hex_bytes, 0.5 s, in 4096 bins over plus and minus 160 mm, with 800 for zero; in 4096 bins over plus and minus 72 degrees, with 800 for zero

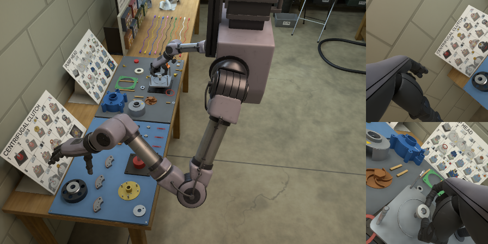R -147 1141 1562, 1 100 0, -100 1 -5, 12, tips 15 26 109, 22 63 109, 5 44 67, -12 41 60, -27 39 54. L -362 825 637, -29 94 -17, 91 21 -36, 96, tips 15 12 123, 26 -105 124, 5 -106 125, -16 -106 122, -40 -102 103. Base. Camera 1213, 0 70 71, 100 0 0

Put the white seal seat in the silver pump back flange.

8058068AA800800800FFF8078147FB8007F17FF8007F98138008008008027F9813800800800800800800000800800800800800800800800800800800800800800800800800800
